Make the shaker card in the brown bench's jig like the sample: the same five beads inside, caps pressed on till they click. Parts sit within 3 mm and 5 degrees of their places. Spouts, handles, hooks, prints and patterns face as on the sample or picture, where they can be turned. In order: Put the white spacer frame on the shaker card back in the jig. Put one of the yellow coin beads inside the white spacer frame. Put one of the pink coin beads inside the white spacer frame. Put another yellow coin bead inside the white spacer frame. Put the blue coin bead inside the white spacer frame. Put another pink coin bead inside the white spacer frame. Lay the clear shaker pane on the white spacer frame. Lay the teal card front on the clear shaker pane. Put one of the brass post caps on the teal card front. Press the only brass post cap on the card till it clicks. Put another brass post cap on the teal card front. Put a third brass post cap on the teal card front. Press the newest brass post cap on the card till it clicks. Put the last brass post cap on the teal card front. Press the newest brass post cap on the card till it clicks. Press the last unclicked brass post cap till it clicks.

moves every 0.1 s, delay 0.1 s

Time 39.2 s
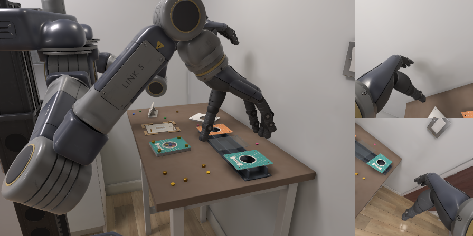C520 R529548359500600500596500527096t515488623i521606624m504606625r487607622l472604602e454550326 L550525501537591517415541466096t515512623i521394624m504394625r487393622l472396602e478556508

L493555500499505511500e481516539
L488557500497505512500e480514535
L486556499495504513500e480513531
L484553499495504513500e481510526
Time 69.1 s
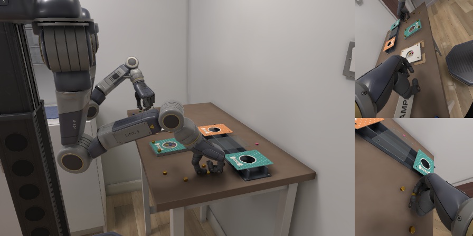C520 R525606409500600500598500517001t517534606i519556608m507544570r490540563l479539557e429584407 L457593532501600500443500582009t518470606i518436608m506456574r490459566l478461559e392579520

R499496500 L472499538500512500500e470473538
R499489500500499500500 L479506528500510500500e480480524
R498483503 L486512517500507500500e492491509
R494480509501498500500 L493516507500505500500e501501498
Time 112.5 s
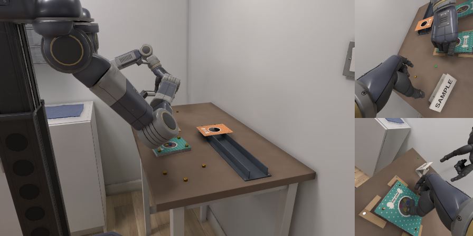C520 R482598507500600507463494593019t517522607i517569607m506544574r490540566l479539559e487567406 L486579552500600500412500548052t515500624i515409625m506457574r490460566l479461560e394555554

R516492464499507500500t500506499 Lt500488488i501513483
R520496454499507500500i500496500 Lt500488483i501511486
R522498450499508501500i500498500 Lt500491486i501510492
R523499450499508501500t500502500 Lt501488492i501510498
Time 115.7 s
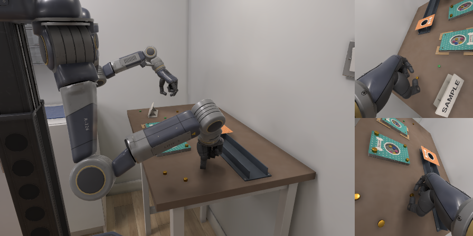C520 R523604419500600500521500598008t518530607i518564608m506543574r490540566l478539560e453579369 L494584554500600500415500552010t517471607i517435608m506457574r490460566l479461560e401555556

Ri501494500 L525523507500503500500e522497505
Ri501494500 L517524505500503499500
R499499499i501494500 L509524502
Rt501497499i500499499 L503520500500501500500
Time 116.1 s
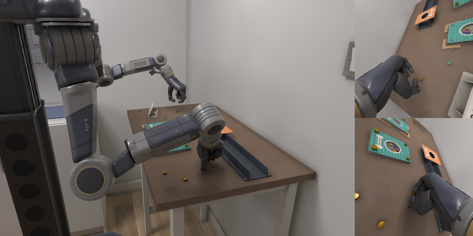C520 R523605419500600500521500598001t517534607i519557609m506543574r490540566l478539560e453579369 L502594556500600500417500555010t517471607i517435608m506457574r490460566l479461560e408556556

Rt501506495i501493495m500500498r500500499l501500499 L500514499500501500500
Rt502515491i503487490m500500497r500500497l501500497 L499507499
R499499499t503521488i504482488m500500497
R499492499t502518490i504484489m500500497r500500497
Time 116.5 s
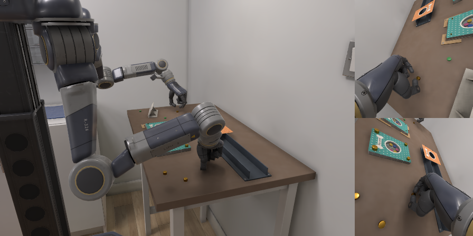C520 R523605419500600500521500598001t518534606i518557608m507543572r490540564l479539557e453579369 L502599556500600500417500556010t517471607i517435608m506457574r490460566l479461560e408557555

R499485501t501515492i503485491m500500497r500500497l501501497
R497482508t499510495i502489494m500500497
R493483517t499509495i502490494m500500497r500500497 L499499500
R489488531m500500497r500500497l500500498
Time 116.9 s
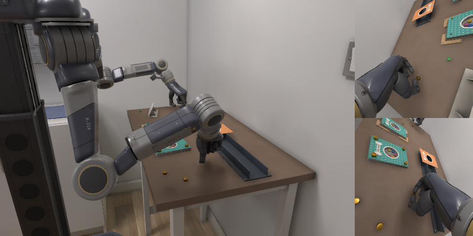C520 R522598423500600500521500598000t519535606i518557608m507543568r490540561l479540554e456578368 L502599556500600500417500556010t517471607i517435608m506457574r490460566l479461560e408557555

R485493543t499509495m500500497l500500498
R483496549m500500497r500501497l500500498e511500509
R482496551e515499509
R482496550t500510495i503488493m500501498l500501499e518498512
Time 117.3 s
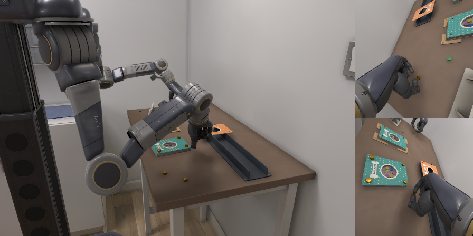C520 R515596444500600500521500598000t518535606i518557608m507543564r490541557l479540552e462578372 L502599556500600500417500556010t517471607i517435608m506457574r490460566l479461560e408557555

R482496550t500512493i503486491r499501499e521496514
R482496551t500514492i503485490m500501499l500501499
R482497551t501516490i504483488m500501499r499501499l500501499
R482497550t501518489i504481486r500502499
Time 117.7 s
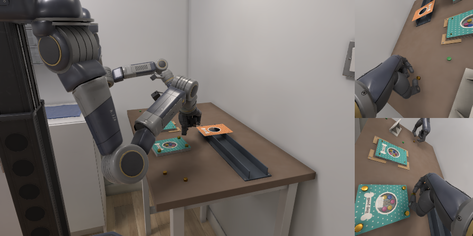C520 R508594467500600500521500598001t518535606i519557608m507545563r490542556l478541551e472576380 L502598556500600500417500556010t517471607i517435608m506457574r490460566l479461560e408557555

R483496549t501520487i504479484
R484496549
R484497546
R487502536e515490525
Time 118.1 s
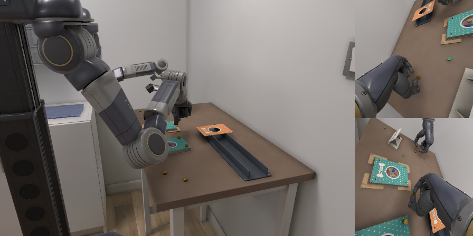C520 R501593489500600499521501598001t519535606i519557608m507545563r490543556l478542551e483571393 L502599556500600500417500556010t517471607i517435608m506457574r490460566l479461560e408557555

R491507524
R496511511
R499513503t500519489i504481486
R499509499t500514492i503484489m500500499r500501499
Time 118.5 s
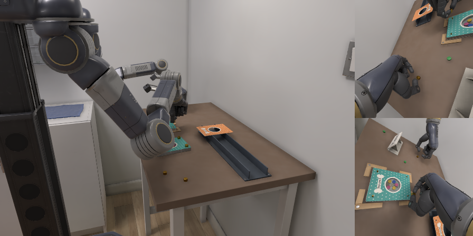C520 R498597496500600500521500598001t519535606i519557608m507545563r490543556l478542551e484571397 L502599556500600500417500556010t517471607i517435608m506457574r490460566l479461560e408557555

Rt499510494i502488492l500501499
Rt499508495i502489493l500500499
hold
Rm500500501l500499501
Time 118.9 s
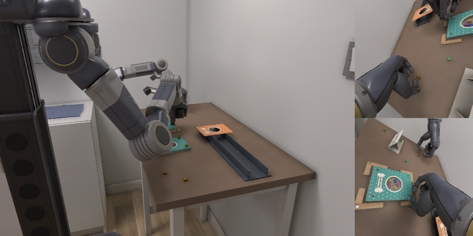C520 R498598496500600500521500598001t517534606i519557608m507545562r490544555l478542550e483571397 L502599556500600500417500556010t517471607i517435608m506457574r490460566l479461560e408557555

hold
hold
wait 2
R497503500
R495506500
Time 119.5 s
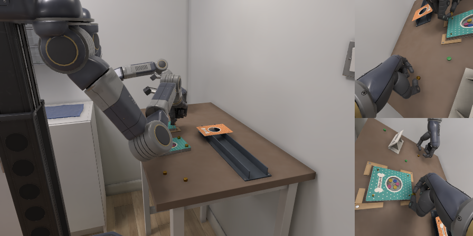C520 R498598496500600500521500598001t517534606i519556608m507545563r490544555l478542551e483571397 L502599556500600500417500556010t517471607i517435608m506457574r490460566l479461560e408557555

R496507499
R498505498
R499503498
hold
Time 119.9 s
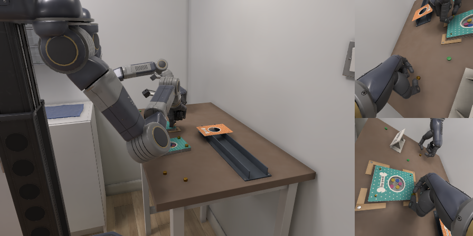C520 R497601496500600500521500598001t517534606i519556608m507545563r490544555l478542551e482572396 L502599556500600500417500556010t517471607i517435608m506457574r490460566l479461560e408557555

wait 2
Rt500505498i501494497
Rt501500500i500499500
Rt500498500i500502500
Rt500497501i500503500
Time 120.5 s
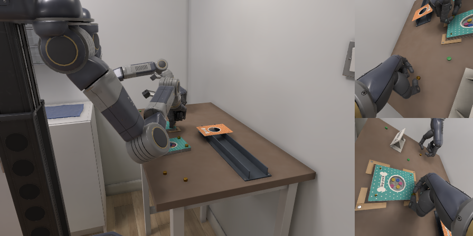C520 R497601496500600500521500598002t518534606i518557609m507545563r490544555l478542551e481572396 L502599556500600500417500556010t517471607i517435608m506457574r490460566l479461560e408557555

Rt500496500i500504499
Ri500504500
Rt500500499i499503500m500499505r500498503l500499501
Rm500499506r500497507l501498505
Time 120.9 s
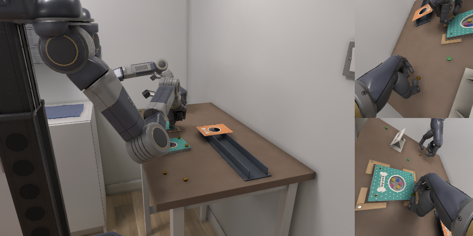C520 R497601496500600500521500598008t518530607i518561608m507545563r490544555l478542551e481572396 L502599556500600500417500556010t517471607i517435608m506457574r490460566l479461560e408557555

R500497500t500502500m500500506r500498505l501499504
R500494501m500500506r500499506l501499506
R501494504m500500505r500499505
R501497508m500500502l501499504
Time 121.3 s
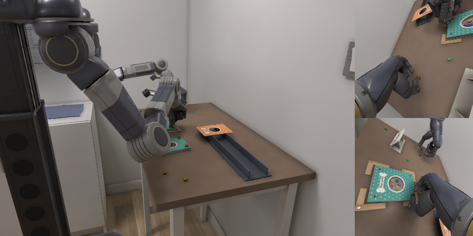C520 R497600497500600500521500598006t518532606i518562608m507544571r490541562l478540556e483571398 L502599556500600500417500556010t517471607i517435608m506457574r490460566l479461560e408557555

R502502507m500500502r500500502l500500502
R501506503r500500501
R500508499
R499511498
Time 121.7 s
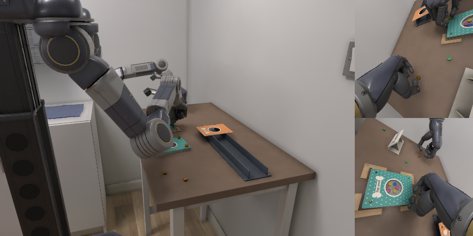C520 R498601500500600500521500598005t518533605i518562608m507544573r490540566l478539559e483571399 L502598556500600500417500556010t517471607i517435608m506457574r490460566l479461560e408557555

R499513498t500498502l501500500
R499516499
R500516499t500497505
Rt500496507
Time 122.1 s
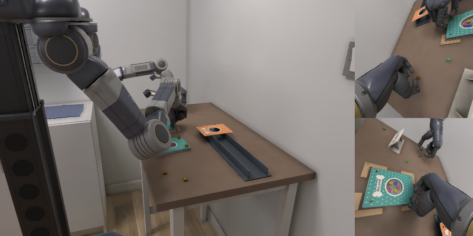C520 R498602499501600501521499598004t517534601i518562608m507544573r490540566l479539559e483571399 L502598556500600500417500556010t517471607i517435608m506457574r490460566l479461560e409557555

R500512500t500495508
R500506500t500494509
R499498500
R499491499t500494507
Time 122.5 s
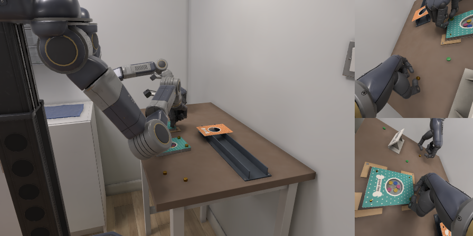C520 R498601500500600500521500598005t518533605i518562608m507544573r490540566l479539559e484571400 L502599556500600500417500556010t517471607i517435608m506457574r490460566l479461560e409557555

R499490498t500494505
Rt500498501
R499497497t500502497m500500501
Rt500504496
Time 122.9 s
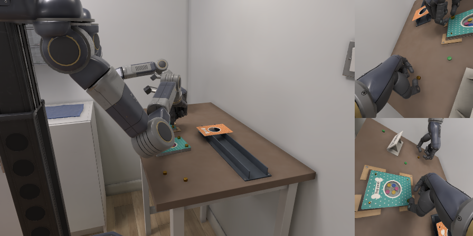C520 R498598500500600500521500598010t518528610i518562608m507544573r490540566l479539559e484570400 L502598556500600500417500556010t517471607i517435608m506457574r490460566l479461560e408557555

hold
R499495499 L500503498
R499488498e508494501 L500509497
R499484491 L499513497
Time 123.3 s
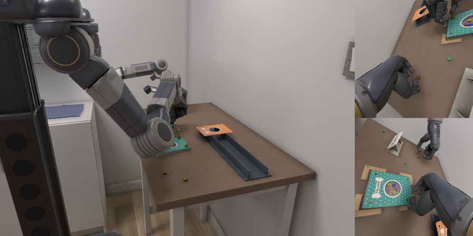C520 R498597499500600500521500598006t518531607i518562608m507544574r490540566l479539559e486569400 L502600556500600500417500556010t517471607i517435608m506457574r490460566l479461560e408558554

R498487480 L499513498
R497493466t500498499i500502499 L499509499t501495500i501505500
R497498453 L499504499
R497501445t500498500 Lt500495500i501505500
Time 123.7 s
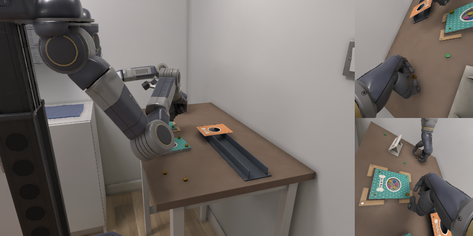C520 R497592489500600500521499598007t518531606i518563608m507544574r490540566l479539559e480573390 L502605556500600500417500556007t518469607i518437608m506457574r490460566l479461560e408560553

R496502443i500501500 Li501505500
R496502443e453516473 Li500505500
R496502442e446515483 Li500505500
R496502443e434517507 Lt500499498i500503498
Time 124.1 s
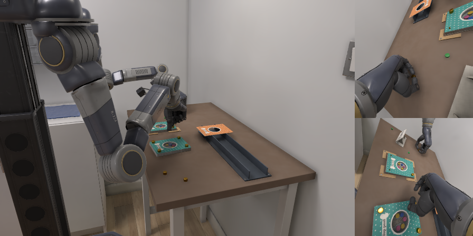C520 R496593464500600501521499598010t518529606i518564607m507544574r490540566l479539559e457582379 L502605556500600500417500556001t517466607i519443609m506457574r490460566l479461560e408560553

R496502444e430514532 Lt502493495i502508495m500500497r500500498l500500498
R497502444 L499497499t502486492i503512491r500500497l500500497
R497501444 L500491499t502485491i503514490m500500497
R495502443498499500500 L499485496t501486493i502513492m500500497r500500497l501499497
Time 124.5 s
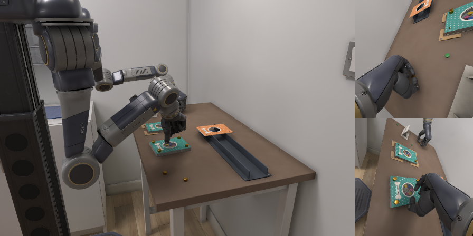C520 R495593440500600501522499598010t518529607i518565608m507544574r490540566l479539559e431585399 L502604556500600500417500556001t518466606i518444608m506457572r490460564l479461557e408559553

R495504442 L498482489t500489495i502510495m500500497r500500497e496495504
R496503450 L497484485m500500497l501499498
R497502469 L497490486m500500497r500499497l500500498
R498501484 L497497488
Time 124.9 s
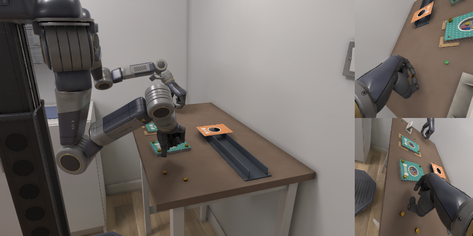C520 R493594418500600500521500598010t518529607i518565608m507544574r490540566l479539559e430584405 L501597551500600500417500556000t517465606i519444609m507456568r490460561l479460555e407558554

R498502491e501501493 L497499489i502511493m500500497r500499497l500500498
R498502491e499501490 L497499489
R499501491e500501489 L497499489m500500497r500499498l500499498
R499501490e500500489 L497499488
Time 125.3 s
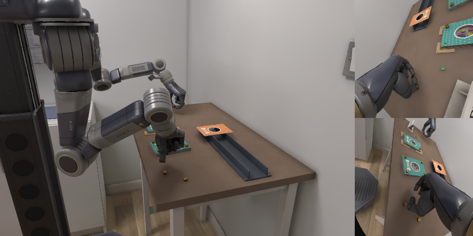C520 R492595414500600500521500598010t518529607i518565608m507544574r490540566l479539559e430585401 L500597547500600500417500556000t517465606i519444609m507456565r490459558l478460553e405560553

R499501490e500500490 L497499488
R500501491e500500492 L497498486m500499499r500499499l500499499
R500506493e498500497 L494498473
R499511494 L491498457
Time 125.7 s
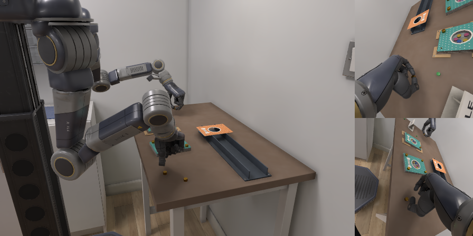C520 R492595411500600500520500598010t518529607i518565608m507544574r490540566l479539559e429585398 L499597541500600500417500556001t517465606i519444609m507456563r490458556l478459551e404562551

R499508496 L489498451
L489497452t502488493i503513491e495510488
R499500499 L491498459t502486492i503515490e497507491
L494499468t502483490i504517488
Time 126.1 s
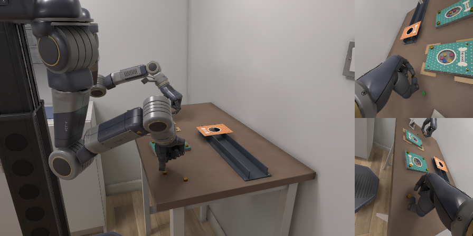C520 R492598409500600500521500598010t518529607i518565608m507544574r490540566l479539559e428585399 L494596520500600500417500556001t518465606i518444609m507455563r490457556l478458551e401567545

L496503481t502484491i504516489m500499500
L498507491t501489494i502512492m500499499r500499499
L499506496t501490495i502511493
hold
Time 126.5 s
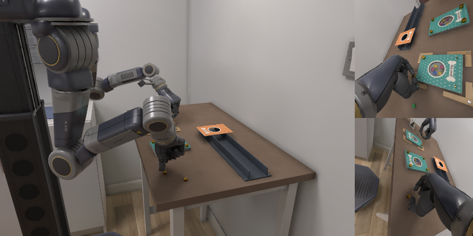C520 R492598409500600500521501598010t518529607i518565608m507544574r490540566l479539559e428585399 L493598513500600500417500556001t518465607i522445608m507455562r490457556l478458551e400569542

Lt502490495i498509495
Lt501491496i499507497m500500501
Lt500501502i497499503m500502512r500503511l501503509
Lt500498502
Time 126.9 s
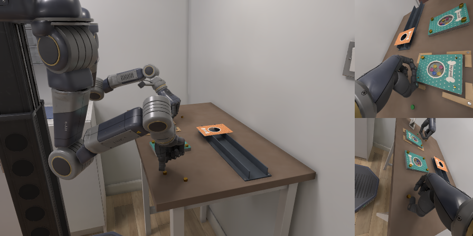C520 R492598409500600500521501598010t518529607i518565608m507544574r490540566l479539559e428585399 L493598513500600500417500556000t517460604i522451606m507455562r490457556l478458551e400569542

L499499500t500497502
Lt501497498i500503498r500500502
L499500500t502491494i502509494m500500497r500500497l501499498
L499500500t501496497i501505497
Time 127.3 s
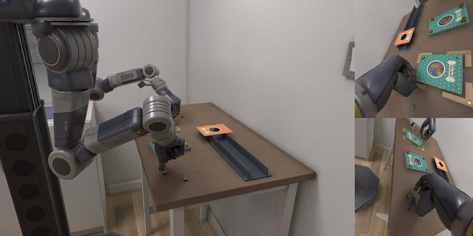C520 R492598409500600500521501598010t518529607i518565608m507544574r490540566l479539559e428585399 L493598513500600500417500556000t517460607i519449608m507457573r490460566l479461560e400569542

L499499499t501498499i501502499r500500497l501500497
L500494500499501501500t501499499m500500497r500500497l500500498
L501489502497502502500i500501499m500500497l500500498
L507491511495503504500i500501499r500499498
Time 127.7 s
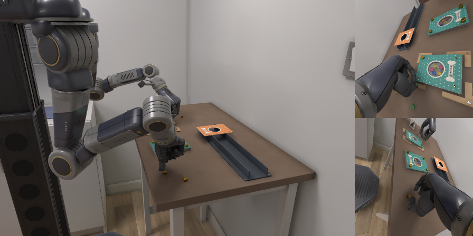C520 R492598409500600500521501598010t518529607i518565608m507544574r490540566l479539559e428585399 L493596514499600499418500557000t517460606i520449607m507457569r490460562l479461556e402567544

L513496520492505507500
L520499530490506508500t500501500i500498500m500500501r500499500
L525501537489506509500t500506502i499492501m500500504r500500502l500500502
L524502535489506508500t500510500i498487500m499500506r499500504l500500503
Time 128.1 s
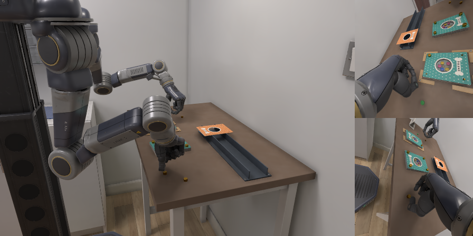C520 R492598409500600500521501598010t518529607i518565608m507544574r490540566l479539559e428585399 L500595524488598487422499563000t517461606i520448607m507457568r490459561l479461555e415560553

L519503529490505507500t500510500i498488500
L511507518493504506500t500506500m500500503l500500502
L505511508496503504500t500502500r500500502l500500502
L501508502
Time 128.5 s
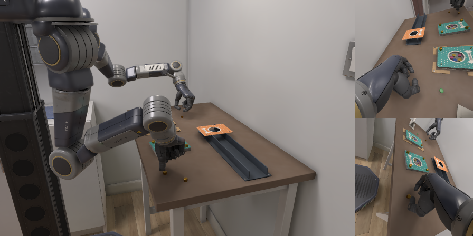C520 R492598410500600499521501598010t518529607i518565608m507544574r490540566l479539559e428585399 L507597534476594475428500569010t517471607i518435608m506457574r490459564l479461559e428554554

L499503500r500501501
Li500501500r500501501
L499500499500500500500
hold
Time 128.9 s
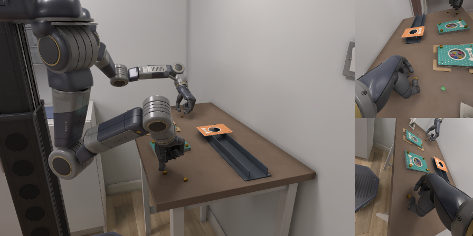C520 R492598410500600500521501598010t518529607i518565608m507544574r490540566l479539559e428585399 L507599534475593474428500570010t517471606i518435608m507457574r490460566l478461560e428554554

hold
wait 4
L499505500
L499511500
L500513499
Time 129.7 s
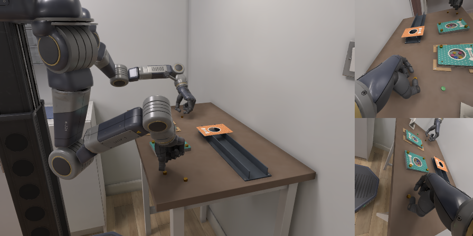C520 R492598409500600500521501598010t518529607i518565608m507544574r490540566l479539559e428585399 L507601534475593474428500570010t517471606i518435608m507457574r490460566l478461560e428555554

L500512499e501501499
hold
L499501500500499500500
hold
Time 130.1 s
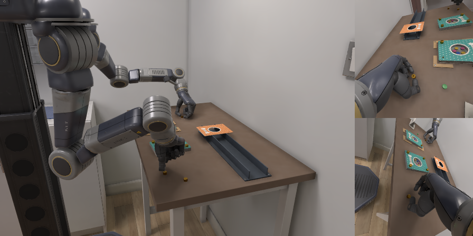C520 R492598410500600500521501598010t518529607i518565608m507544574r490540566l479539559e428585399 L507605534475593474428500570010t517471606i518435608m507457574r490460566l478461560e428556553

Lt500495500i500505500
hold
hold
Lt500498500i501505500
